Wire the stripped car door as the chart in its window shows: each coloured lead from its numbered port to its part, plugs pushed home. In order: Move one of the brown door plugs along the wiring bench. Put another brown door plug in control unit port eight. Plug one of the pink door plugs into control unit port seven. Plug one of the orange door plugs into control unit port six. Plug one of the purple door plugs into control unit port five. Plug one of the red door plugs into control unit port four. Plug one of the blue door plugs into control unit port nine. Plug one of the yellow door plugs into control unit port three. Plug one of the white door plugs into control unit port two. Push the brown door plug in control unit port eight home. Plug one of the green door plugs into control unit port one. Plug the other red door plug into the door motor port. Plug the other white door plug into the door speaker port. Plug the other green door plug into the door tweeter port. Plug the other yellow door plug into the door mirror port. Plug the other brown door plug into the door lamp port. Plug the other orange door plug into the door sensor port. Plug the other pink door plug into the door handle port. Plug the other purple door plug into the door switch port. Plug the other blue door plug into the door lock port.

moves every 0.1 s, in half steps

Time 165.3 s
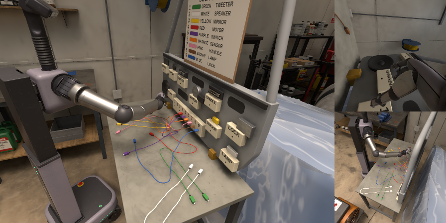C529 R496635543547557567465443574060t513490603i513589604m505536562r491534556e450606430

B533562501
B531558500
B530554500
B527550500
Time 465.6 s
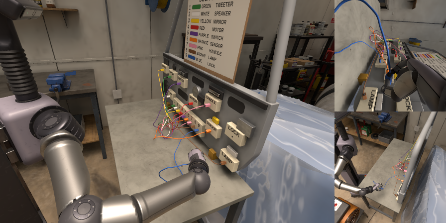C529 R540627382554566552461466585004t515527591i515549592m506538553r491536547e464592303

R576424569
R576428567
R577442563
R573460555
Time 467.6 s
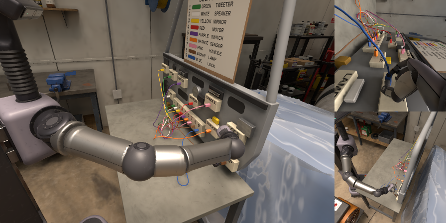C529 R567614400555567550463466586004t514527591i516549592m506538553r491537547e487580330

R507500504
R508498506
R508498506
R507498504
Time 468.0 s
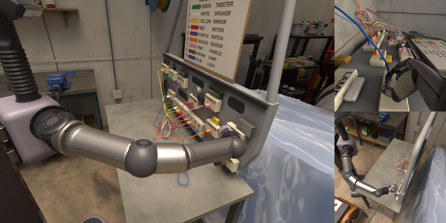C529 R569614401555567549464466587004t514527591i516549592m506538553r491537547e488580333

hold
hold
hold
R507498504
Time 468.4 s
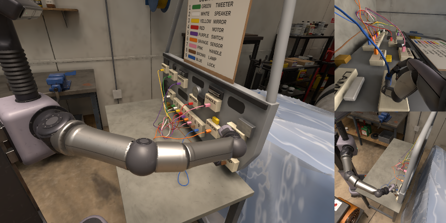C529 R569614401555567549464466587004t514527591i516549592m506538553r491537547e488580334

R512500507
R517500508
R519500509
R523500510
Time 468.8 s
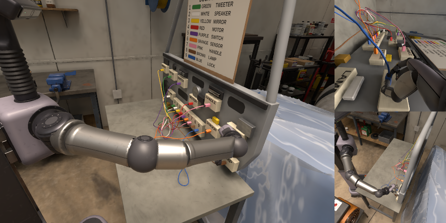C529 R570614402555567550463466587004t515527590i516549592m506538553r491537547e489580336

R526502512
hold
R516502506t502522486i504478484
hold
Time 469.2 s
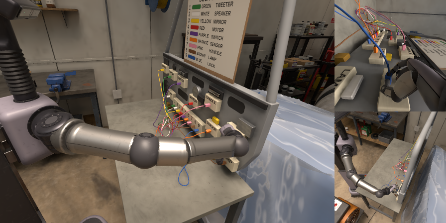C529 R571614402555567550463466587004t516527590i516549592m506538553r491537547e490580339

R516502506
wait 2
R507502502t500512494i501488493
R499500498t499500500i500499500
R493496498t499498500i499501500
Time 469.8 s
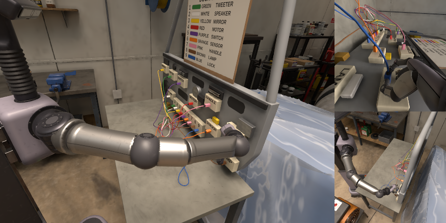C529 R572614402555567550464466587004t517527590i520549592m506538553r491537547e490580338

R488490493t500497500i497503500
R482476488t500495501i499503500
R475466482t499492500i498508499m500499502r500499502
R462458475t498491500i497512499m500500505r500498505
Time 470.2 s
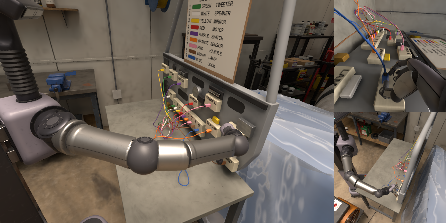C529 R570612400555567549464466587012t516522590i517554592m506538553r491536547e488579333

R449456472i497509499m500500505r501498505
R432452468i498505500m500500505r501498505
R414448465t499499501m500500504r500499504
R398444459m500499504r500500503
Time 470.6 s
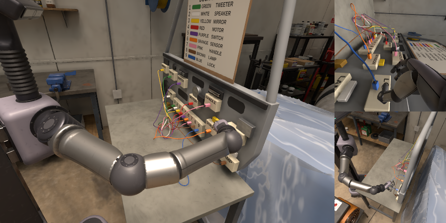C529 R560604395555567549464466587022t514516590i514563592m506537559r492534553e481583320

R388444453e429554418
R391452454r500500501
R398464459
R407474462
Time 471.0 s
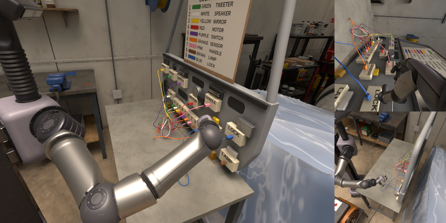C529 R542596388556567549464466587022t514516591i514563592m506536562r492534555e469592307

R415482467
R431486475
R450490482
R471494491
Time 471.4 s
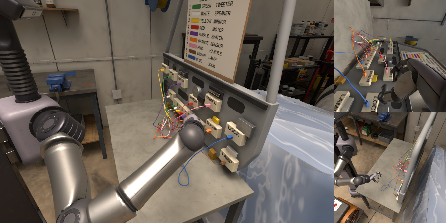C529 R530593383556567549464466587022t514515591i514563592m506536562r492534555e460596301

hold
hold
hold
hold
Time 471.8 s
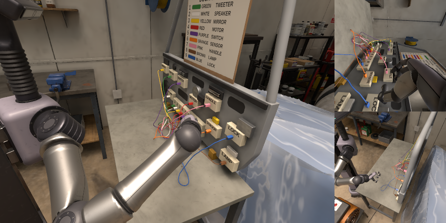C529 R529593382555567549464466587022t514515591i514563592m506536562r492534555e459596301

hold
R499498504
hold
hold
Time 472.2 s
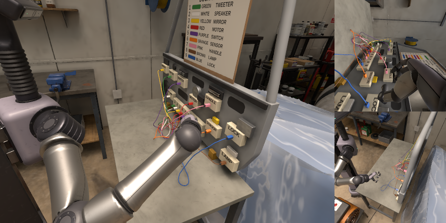C529 R529593382555567549464466587022t514515591i514563592m506536562r492534555e459596301

hold
hold
hold
hold
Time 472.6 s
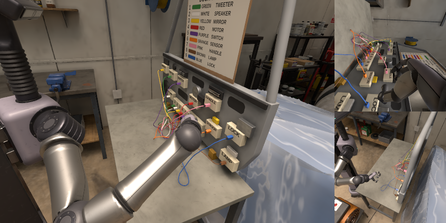C529 R529593382555567549464466587022t514515591i514563592m506536562r492534555e459596301

done
